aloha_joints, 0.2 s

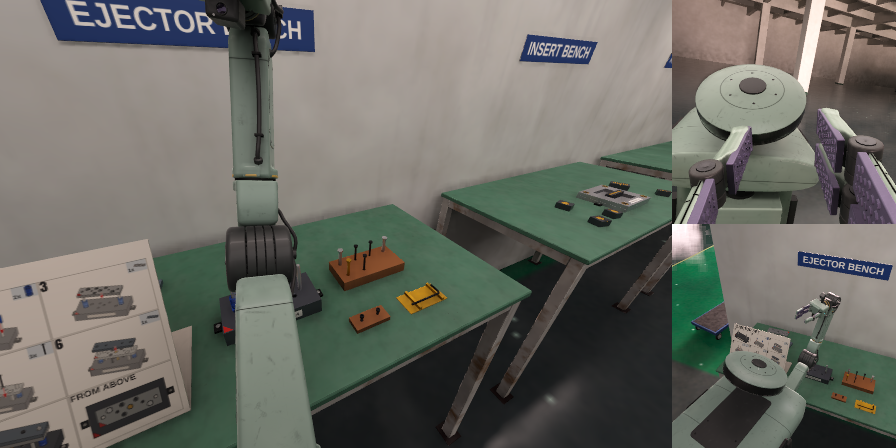R joints -1 101 8 58 -14 108 -6, 492 7 603, -98 17 7, 18 97 16, 45. Torso joints 590. Base. Camera 243 -25 495, 84 -24 -49, -27 -96 0
[-0.023, 1.770, 0.143, 1.011, -0.241, 1.878, -0.107, 0.37, 0.590, 0.000, 0.000, 0.000]

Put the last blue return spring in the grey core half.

[0.117, 1.751, 0.035, 1.066, -0.396, 1.832, -0.035, 0.37, 0.590, 0.000, 0.000, 0.000]
